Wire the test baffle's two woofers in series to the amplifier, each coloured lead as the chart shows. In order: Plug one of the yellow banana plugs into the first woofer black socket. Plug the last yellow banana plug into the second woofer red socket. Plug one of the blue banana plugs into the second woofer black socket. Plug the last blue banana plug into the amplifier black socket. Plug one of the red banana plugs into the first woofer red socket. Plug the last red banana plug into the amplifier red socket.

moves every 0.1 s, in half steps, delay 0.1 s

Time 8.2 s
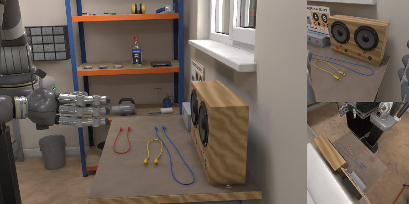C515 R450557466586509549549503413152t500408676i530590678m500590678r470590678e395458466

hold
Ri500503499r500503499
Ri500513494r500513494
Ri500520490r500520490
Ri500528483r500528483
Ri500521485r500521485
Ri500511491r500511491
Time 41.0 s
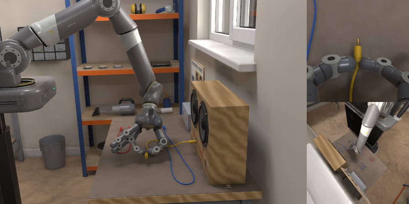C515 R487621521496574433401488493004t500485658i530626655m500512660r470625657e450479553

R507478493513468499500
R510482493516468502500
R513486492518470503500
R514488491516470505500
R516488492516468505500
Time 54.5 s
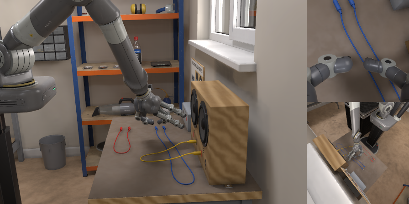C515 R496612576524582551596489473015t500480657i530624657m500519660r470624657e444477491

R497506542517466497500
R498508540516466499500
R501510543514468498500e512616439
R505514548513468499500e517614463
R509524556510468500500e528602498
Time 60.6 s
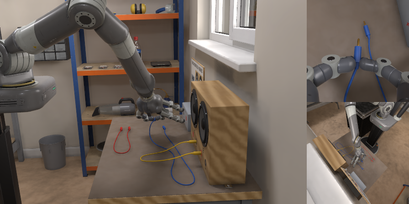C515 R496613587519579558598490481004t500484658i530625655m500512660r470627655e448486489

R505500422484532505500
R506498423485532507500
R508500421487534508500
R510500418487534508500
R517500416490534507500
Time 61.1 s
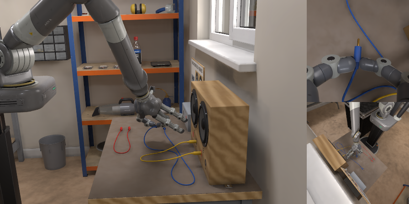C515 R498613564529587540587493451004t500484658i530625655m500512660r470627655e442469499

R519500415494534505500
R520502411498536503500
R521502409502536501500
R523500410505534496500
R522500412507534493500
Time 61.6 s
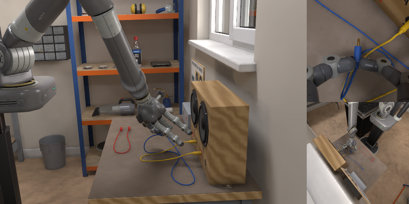C515 R504613539539588528566495425004t500484658i530625655m500512660r470627655e437466494

R518502414509534491500e480510453
R515504417510532490500e479514450
R513502418509532487500e479516448
R509502415509532484500e479516450
R508502417509534484500e481516454
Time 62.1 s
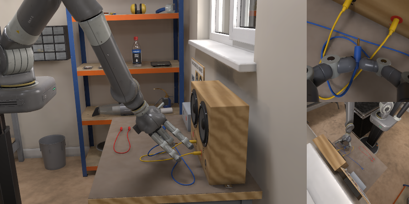C515 R509613515556580521539497408004t500484658i530625655m500512660r470627655e431470480

R510504418508534486500e484518461
R519506420504534488500e493518473
R528510427503534492500e505520486
R548516444502528494500e524526500
R563522461501520496500
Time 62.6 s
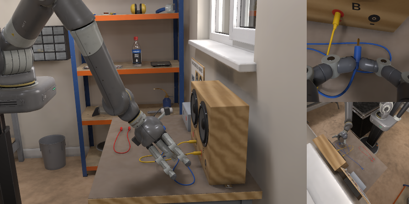C515 R516616494568574506508500400004t500484658i530625655m500512660r470627655e430476473

R556522481
R542516496
R522506501
R506502502
R500498500500502500500
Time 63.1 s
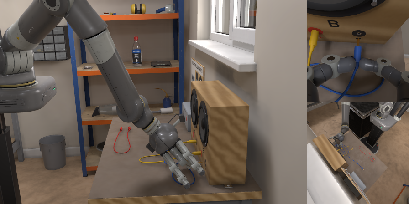C515 R526619492568573503504500400004t500484658i530625655m500512660r470627655e436481475

hold
hold
R506500502499500502500
R510500503498500503500
R510500503
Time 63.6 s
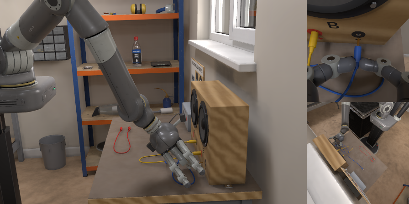C515 R527619492567574502503500400004t500484658i530625655m500512660r470627655e437480477

R507500500
R504502501
R504504501
R504504501
R504502501
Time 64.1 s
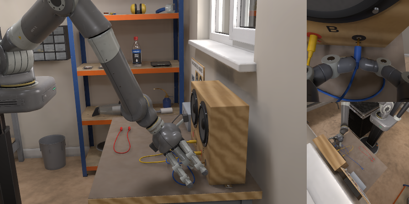C515 R528620492567574502503499400004t500484658i530625655m500512660r470627655e438481477

R504500501
R504498501
hold
R502500501
hold
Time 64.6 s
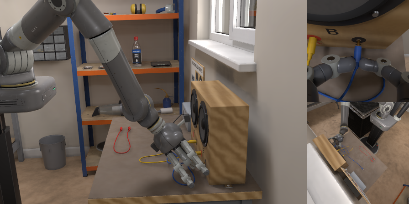C515 R529620492567574502503499400004t500484658i530625655m500512660r470627655e439481478

hold
R506500499
R510500497
R511498498
R511498498
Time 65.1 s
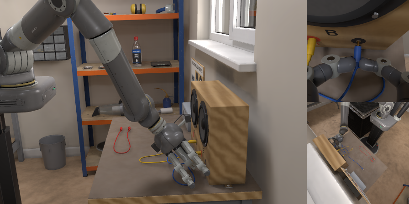C515 R530620492567574502503500400004t500484658i530625655m500512660r470627655e439482478

R511498498
hold
hold
R501500498
hold
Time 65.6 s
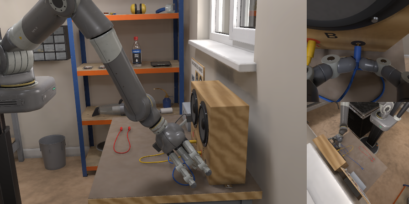C515 R531620492567574502504499400004t500484658i530625655m500512660r470627655e439482478

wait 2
Rt500511493i500499501m500483489r500499501
Rt500504498m500494497r500499500
Rt500499500i500500499m500501500r500501500
Rt500498500i500501499m500502500r500501499
Rt500496500m500504500
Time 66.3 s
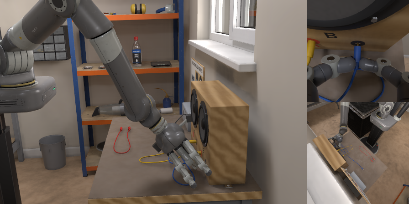C515 R531620492567574502503499400005t500484658i530623657m500512660r470627655e439482478

Rt500496500
Rt500498500i500501500m500503500r500499501
Ri500500501r500498502
hold
Rt500501500
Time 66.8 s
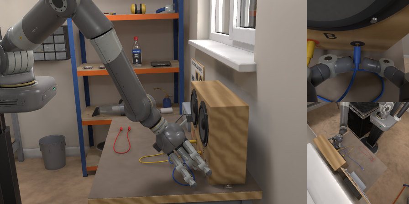C515 R531620492567574502503499400012t500480658i530626656m500516660r470625656e439482478

Ri500499501
R496500499
R493502500498502499500
R492506501494504498500
R493508503491506499500
R496510502490508500500
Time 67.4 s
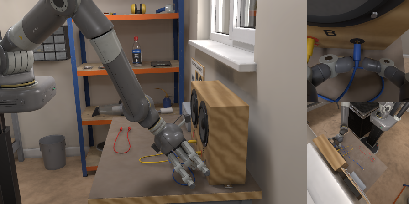C515 R529621492568574498501497400012t500481658i530625657m500517660r470625656e441481481

R496508499490508500500
R498504499494506498500
hold
hold
hold
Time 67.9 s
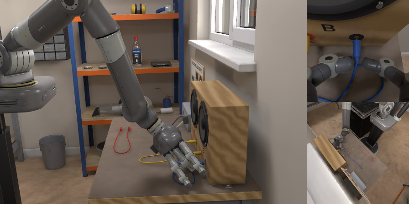C515 R529622491568573491496492400012t500481658i530625657m500517660r470625656e444481486

Rt500504500m500496500
Rt500505500m500495500
R500500500m500495500
Rt500504500m500495500
Rt500499500m500499500
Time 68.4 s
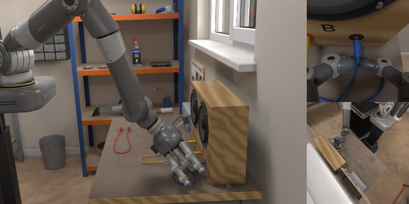C515 R529622491568573491496491400004t500485658i530625657m500513661r470625656e444481486

Rt500505497i500497503m500490495r500496503
Rt500511493i500493506m500482488r500493506
Rt500515491i500493506m500477484r500493506
Ri500492506r500492506
R503498500i500492506m500478485r500492506
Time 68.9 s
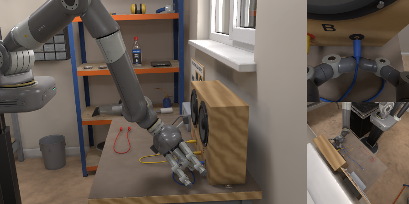C515 R529623492568573491497491400001t500486658i530619662m500510660r470618662e444481486

R504498498i500492506r500492506
R508498499498500499500t500514491i500492505r500492505
R513498499i500492505r500492505
R514496501i500492505m500478486r500492505
R517496500i500492505r500492505
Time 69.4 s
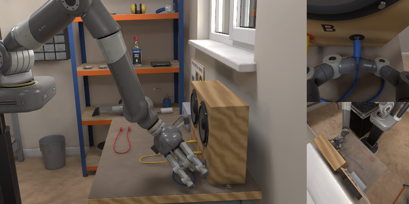C515 R530623491568573491497491400000t500487657i530606671m500509659r470606670e445482487

R520496500i500494503r500492504
R520496500
R519496501
Ri500497501r500497501
R507494500
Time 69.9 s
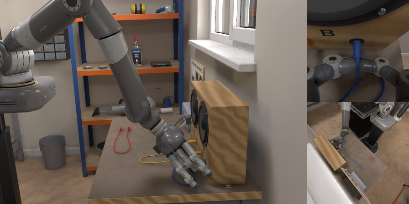C515 R531623491568573491497491400000t500487656i530599675m500509658r470597675e445482488

R503494500t500513493i500496501
R497496500
R493496500
Rt500512493i500499501m500480488r500499501
R500498500t500511494m500483490
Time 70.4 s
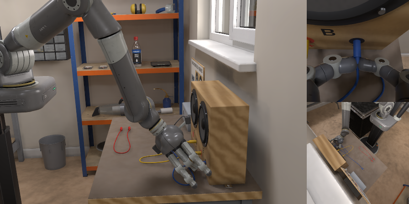C515 R531623491568573491497491400000t500487657i530594676m500509659r470595676e445482487

Rt500512493m500481488
Rm500482489
Rt500508496i500497501m500487493r500497501
Rt500507497i500498500m500490495r500498500
Ri500499500r500499500
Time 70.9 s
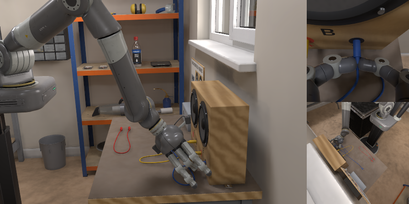C515 R531622491568573491497491400000t500486658i530592677m500509660r470592677e445482487

Ri500502499r500502499
Rt500506497i500505498m500491495r500505498
Rt500501498i500514493m500498497r500515493
Rt500495500i500523488m500506500r500525485
Rt500493500i500521487m500508500r500522486
Rt500493500i500516489m500508500r500516489
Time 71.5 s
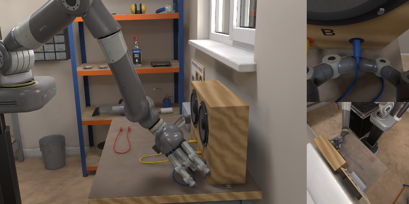C515 R531622491568573491497491400005t500484658i530611668m500513660r470611667e445482487

Rt500496500i500506495r500510492
Ri500506495m500502500
Ri500505496
Ri500505496
Ri500504496
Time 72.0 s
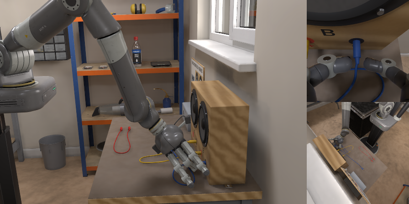C515 R531622491568573491497491400017t500479657i530621660m500519660r470625657e445482487

Rt500501500
Ri500503497
hold
R496494502
R486478502
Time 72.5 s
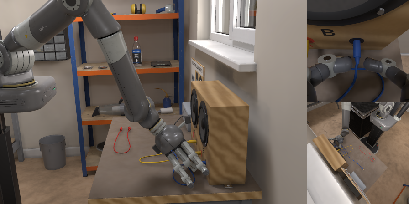C515 R530622492568573491497491400016t500479657i530622659m500519660r470625657e445481487

R475462514i500504496
R466458537500502503500
R465466561499504504500
R471480585499506509500
R475492596498508513500
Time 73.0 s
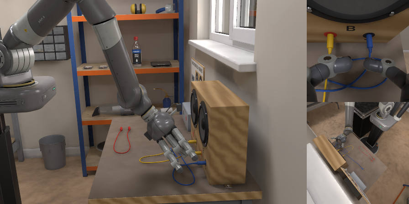C515 R522613504565575489494491401016t500479657i530622659m500519660r470625657e442470499

R476496598498508516500e510472609
R478496595499510519500e504478594
R478498588498510520500e499482593
R481498585499508519500
R482498583500508517500
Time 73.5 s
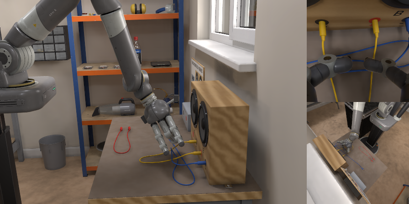C515 R515612529551584484488488401016t500479657i530622660m500519660r470625657e443464526

R481496580499508514500
R482498579499508512500
R479498586499508509500e489500566
R475498596498508506500
R473498599498508503500
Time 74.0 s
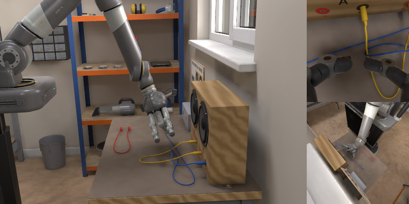C515 R510611552542589480481487403016t500479657i530622660m500519660r470625657e439463547

R473498599497508500500
R474498600496508499500
R473502599494508498500
R474504600497508498500
R475508596498508499500
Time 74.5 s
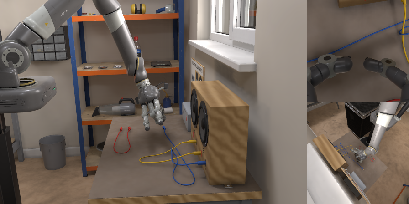C515 R502612580541587473473484405016t500479657i530622660m500519660r470625657e437467563

R477512590499506502500
R480516579
R485516561
R488514541500500500500
R494508518
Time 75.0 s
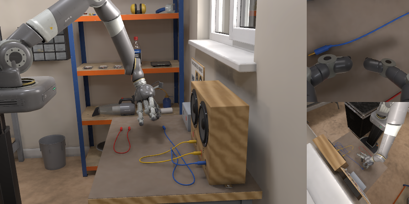C515 R497615599539587471470482406016t500479657i530622660m500519660r470625657e437474574

R499502504
hold
hold
R517510493
R537522487
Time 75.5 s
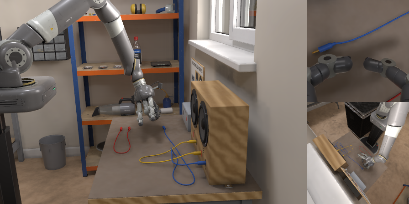C515 R498617600539587472470483406016t500479657i530622660m500519660r470625657e438475574

R549532484500502503500
R552536483
R541538485
R524536490
R512534497
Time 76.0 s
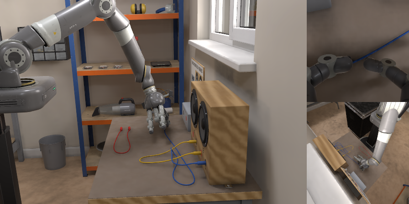C515 R510626596537588471470482406016t500479657i530622660m500519660r470625657e445485572

R503530500501498498500
R492518497501488498500
R482504494501478498500
R477498494500474500500
R479500495500472500500
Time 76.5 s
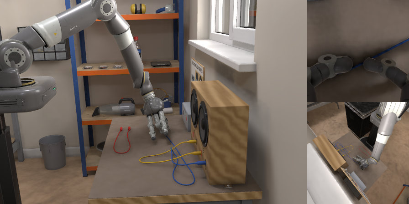C515 R507630595542588477483482403016t500480657i530622660m500519660r470625657e445485573

R479502495500472500500
R479500495500474500500
R479500495500474500500
R481498496500474500500t500499501
R488500496500484500500
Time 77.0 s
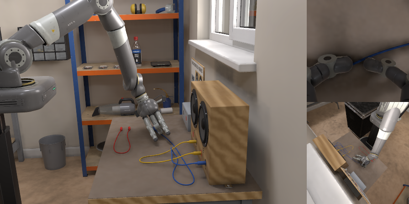C515 R502631594546588488509482402016t500479658i530622660m500519660r470625657e441480573

hold
R500500500
hold
R500496500
R498478503
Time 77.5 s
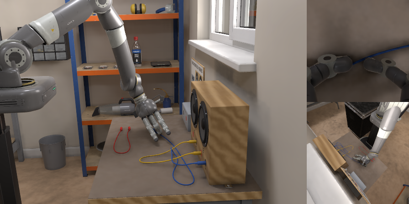C515 R501630594547588489511482402016t500479658i530622660m500519660r470625657e441479573

R496462505500498500500
R495468504501486498500
R496486499501474498500
R498494499501466498500
R497496500503464500500
